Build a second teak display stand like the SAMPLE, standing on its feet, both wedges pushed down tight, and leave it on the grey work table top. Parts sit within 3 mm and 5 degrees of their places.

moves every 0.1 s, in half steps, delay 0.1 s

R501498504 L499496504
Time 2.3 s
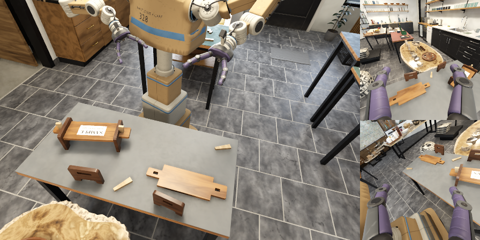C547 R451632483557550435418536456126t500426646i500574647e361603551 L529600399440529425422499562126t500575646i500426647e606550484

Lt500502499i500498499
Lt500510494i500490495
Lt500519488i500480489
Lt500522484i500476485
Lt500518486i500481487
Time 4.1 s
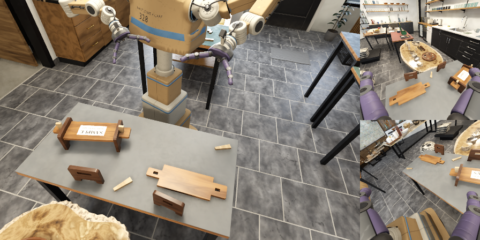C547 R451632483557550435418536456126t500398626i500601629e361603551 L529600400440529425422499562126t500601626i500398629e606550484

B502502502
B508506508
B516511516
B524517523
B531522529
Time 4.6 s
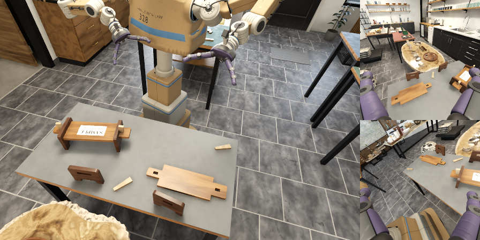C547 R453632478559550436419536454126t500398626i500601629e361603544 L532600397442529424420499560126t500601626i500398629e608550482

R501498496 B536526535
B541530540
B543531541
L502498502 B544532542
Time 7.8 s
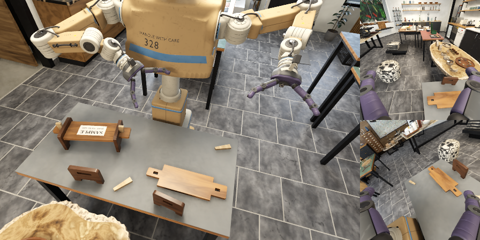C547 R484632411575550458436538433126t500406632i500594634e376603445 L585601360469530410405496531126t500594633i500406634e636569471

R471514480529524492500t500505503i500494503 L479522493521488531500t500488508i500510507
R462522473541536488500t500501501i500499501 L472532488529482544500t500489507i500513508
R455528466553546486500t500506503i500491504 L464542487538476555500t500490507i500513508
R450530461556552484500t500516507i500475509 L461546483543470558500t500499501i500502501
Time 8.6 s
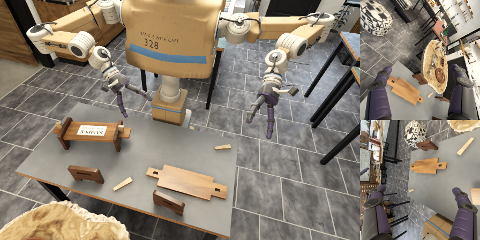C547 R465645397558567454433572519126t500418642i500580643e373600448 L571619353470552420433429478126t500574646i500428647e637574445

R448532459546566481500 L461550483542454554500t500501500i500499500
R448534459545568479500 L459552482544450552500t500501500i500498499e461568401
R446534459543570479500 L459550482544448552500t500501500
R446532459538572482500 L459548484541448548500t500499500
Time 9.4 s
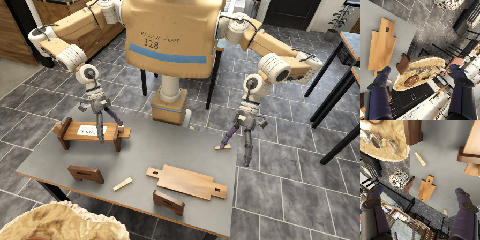C547 R442661377531583453520542588126t500415640i500584641e376600444 L554644344475577441534450420126t500574646i500427647e621596410

R448532461524578482500 L463550495540438537500e453500454
R448534459522580483500 L464554501537434535500e451502459
R448532459517578481500 L463554509537432533500e452502463
R448532461514578482500 L464552513537432531500e448502465
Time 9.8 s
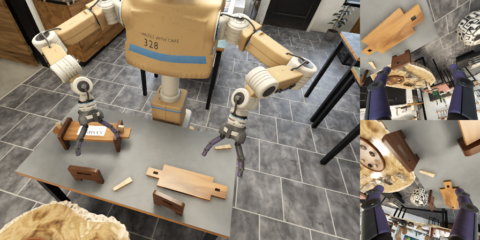C547 R430669368516588455572520566126t500415640i500584641e381602439 L546656344478586454578487439126t500574646i500427647e611596400

R450532461512580484500 L466552513536430527500e451506469
R452532463508576485500 L466554515536430523500e447516471
R457532466504570487500 L466556515535428521500e443514472
R464530473503558490500 L466558515533426517500e440518474
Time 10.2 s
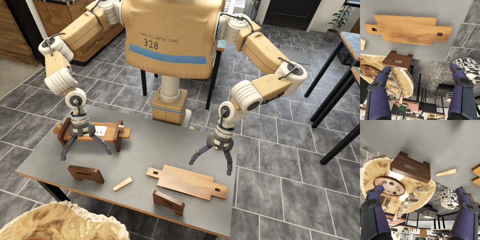C547 R418677359502590457599505516126t500415640i500584641e388606435 L539669346481593468598516488126t500574646i500427647e600597394

R473522482499542494500 L466554515533426515500e439526481
R482516490499526496500 L464554517532424513500e435522481
R493510497500512498500 L466556515532422510500e429518482
R498504500 L468556513529422506500
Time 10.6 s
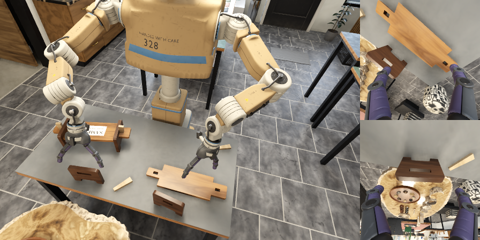C547 R413682355495591459599500488126t500415640i500584641e393608432 L531682349485597483585521548126t500574646i500427647e588602389

L466554515527424502500
L470552515524432500500
L474548514522440499500
L481538511516454498500
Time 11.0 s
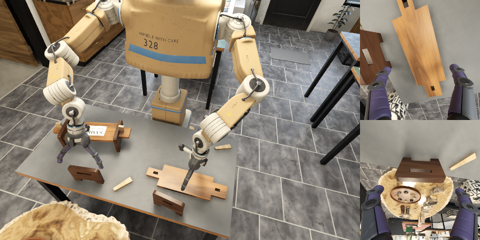C547 R413682354495591459599500488126t500415640i500584641e393609432 L525695352490599497547508588126t500574646i500427647e572608388

L485530510510466499500
L493518505504480497500
L499510504502492498500
L501502504500498500500
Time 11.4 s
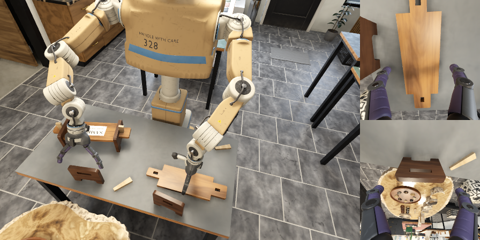C547 R413682354495591459599500488126t500415640i500584641e393609432 L522701353492600502526500597126t500574646i500427647e561611389

L501498504
hold
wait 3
R501496506 L503494506
R503494506 L503492508
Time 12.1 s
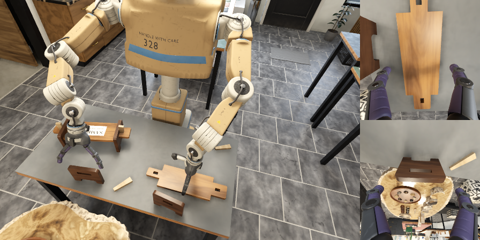C547 R413682354495591459599500488126t500415640i500584641e393609432 L522702353491600502526500597126t500574646i500427647e560612389

L503494508
hold
R501496504
hold
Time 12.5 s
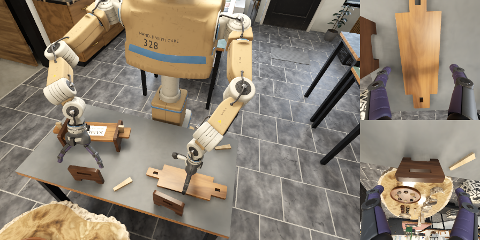C547 R413682355495591459599500488126t500415640i500584641e393609432 L522702354491600502526500597126t500574646i500427647e561612389

R501498504 L501498504
R500504502 L501502504
R500510502498502500500 L503510504
R503518504 L503518504
R502526502 L503526504
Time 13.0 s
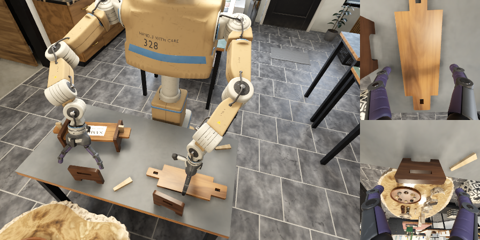C547 R413684355495591458599500487126t500415640i500584641e393609433 L522704353491600502526500597126t500574646i500427647e560612389

R500530502 L502530502
R501528504498500500500t500509506i500490506 L502528502
R503522504t500513506i500486505 L501524506
R501514504t500512505i500486505 L501518506t500492500i500508500
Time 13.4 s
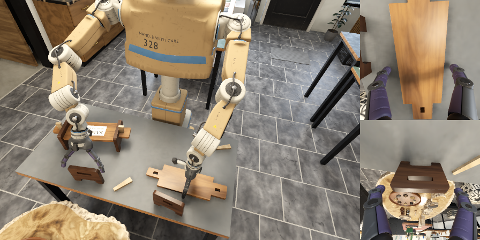C547 R413691355494590458599500487126t500420643i500580644e395612433 L522711353491600503526500597126t500574646i500427647e554615391

R501504504t500508502i500489502 L503508506t500488500i500512500
Rt500503500i500487500 L503500506t500489500i500511500
Rt500503500i500501500 Lt500492500i500510500
Rt500498500i500494502 Lt500505500i500511500
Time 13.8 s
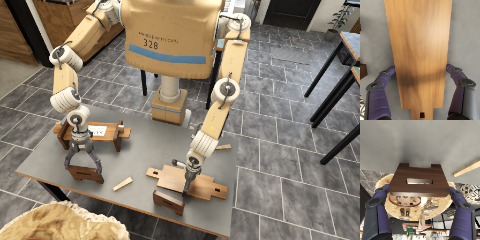C547 R413693355494590457599500487121t500428645i500566646e395614434 L522713353491600502526500597107t500563646i500439647e550616393

R502496502t500506503i500483504 Lt500500501i500506501
Rt500513504i500469504 Lt500490503i500516502
R501498504t500516504i500472503 Lt500479503i500523501
Rt500521506i500469501 Lt500480503i500524501
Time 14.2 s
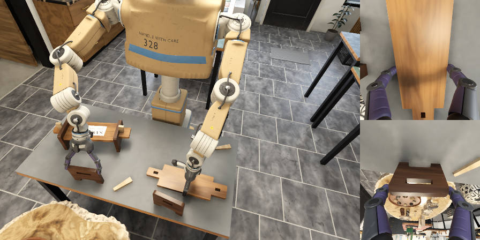C547 R413692355495590457599500487120t500428646i500565648e395614433 L522713353491600502526500597105t500565647i500443647e550616393

Lt500477501i500528499
Rt500518505
R503496504500498500500t500518505 Li500529499
R505490509500494498500 L503492508498506500500t500480501i500530499
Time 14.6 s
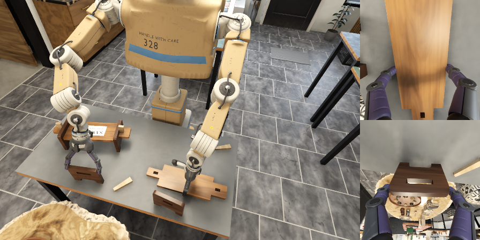C547 R413692355494590457599501487120t500429647i500565647e395614433 L522713353491600502526500597104t500563647i500442647e550616393

R511480517498488498500 L504484512498512498500
R518466530498478500500 L509476517500522498500
R525450545496468501500 L511468521500532500500
R532436556496458499500 L512460525500542500500
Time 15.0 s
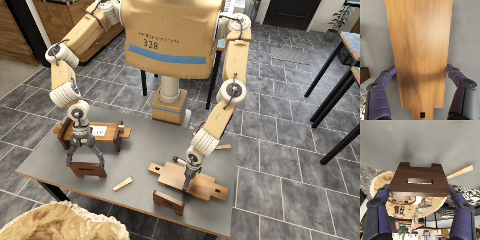C547 R416688359499590456600500500120t500429647i500566647e391613436 L523711355493600503538500592104t500563646i500442647e555615391

R540428563495450497500 L512454529500550498500
R542424565495448497500 L514454528500552498500
R542422569496446499500 L514454528500554498500
R542420569495444497500 L514454526500554498500e520464487
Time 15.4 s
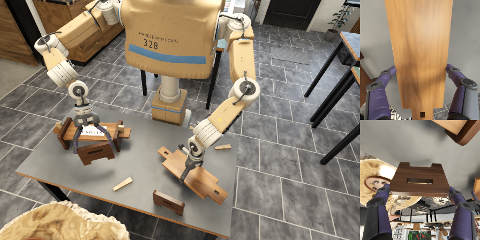C547 R425672372517588455593500536120t500429647i500566647e379608444 L525702360495600504570501572104t500563646i500442647e566612389

R542420567497444496500 L514454526500554498500e518454485
R544418566497444494500 L514454526498554498500e518448485
R544422566497444494500 L512456527498554498500e514446488
R542424567497442494500e485456508 L506454529500556498500e506444489
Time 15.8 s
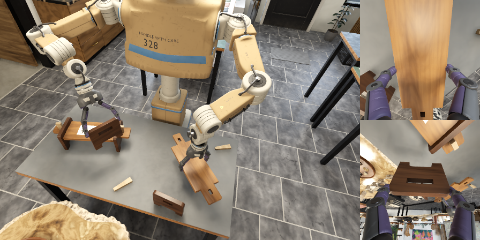C547 R434656387536585463571500570120t500430647i500566647e372601449 L528693365498600503593501537104t500563646i500442647e572603386

R539438561499444494500i500467502e488454504 L500458528500554498500e497450490
R534462550499446494500e496470499 L492462527500552500500e493460493
R528488538499448494500 L484464529500554500500e485468494
R522514523499456494500 L474466528498554500500e477468495
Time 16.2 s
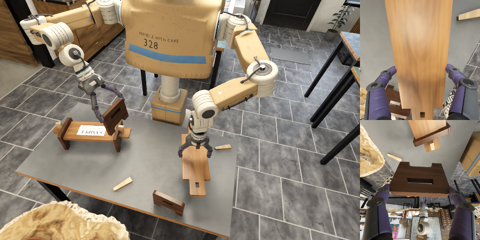C547 R442646399551583479537501593120t500429647i500566647e369592451 L528684371500600503600500497104t500563646i500442647e574592384

R518530512499466494500 L470466527498554500500e469464494
R517534506499478496500 L468468527498554500500e467464497
R516528502500488498500 L470468529498554500500
R516514500500496500500 L470468529498554500500
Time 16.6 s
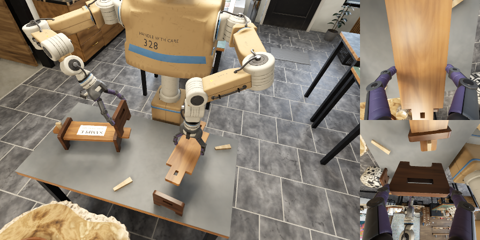C547 R446652401557582491515500599120t500429647i500566647e371595449 L521678376500600501590500456104t500563646i500442647e568585384

R514504502 L470468531498554502500
R510498503 L470468531498554502500
L470468529498554500500
L470468529498552500500
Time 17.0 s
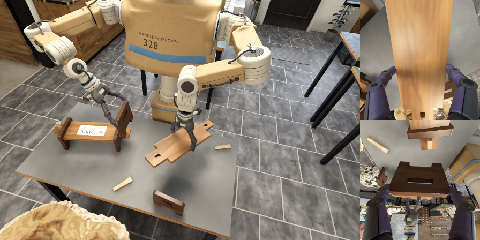C547 R449654401557582492515500599120t500429647i500566647e373597447 L514672382499600499564500423104t500563646i500442647e563580384

L468468529500554502500
L470470529500554502500e473474506
R502498502 L470468529500554502500e475474506
L472470526500552502500e475474508
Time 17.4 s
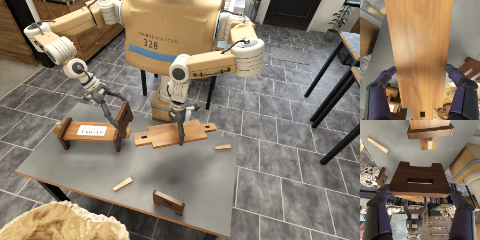C547 R449654401557582492515500599120t500429647i500566647e373597447 L507666388498600499527500404104t500563646i500442647e557574385

R502496502 L473474524501548504500
L477480522501542504500
L485486518500532502500
L490492514500520500500
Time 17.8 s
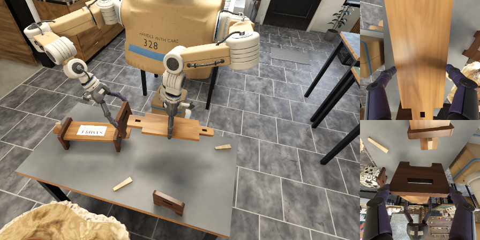C547 R449654401557582492515500599120t500429647i500566647e373597447 L501662393496600500493500400104t500563646i500442647e553570386

Rt500517504i500466502 L495496507500510500500
L499498504500504502500
hold
hold
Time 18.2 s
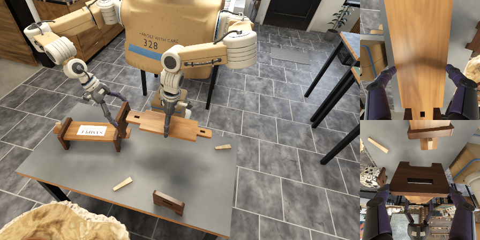C547 R449654401557582492515500599120t500430647i500566647e373597447 L499662394495600501486500401104t500563646i500442647e551570387

hold
hold
hold
hold
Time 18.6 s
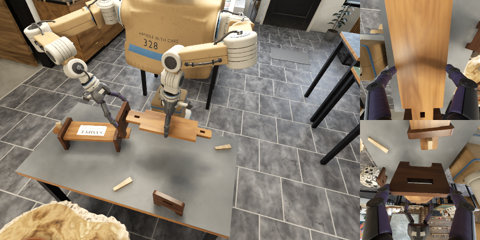C547 R449654401557582492515500599120t500430647i500566647e373597447 L499662394495600501486500401104t500563646i500442647e551570386

R504498501 L504498499
hold
hold
hold
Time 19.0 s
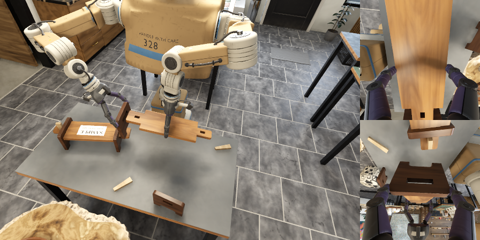C547 R449654401557582492515500599120t500430647i500566647e373597447 L500662394495600501486500401104t500563646i500442647e551570386

R506496501498500498500 L502496502
R510496501497500494500
R512496502497500492500
R512496502497500494500
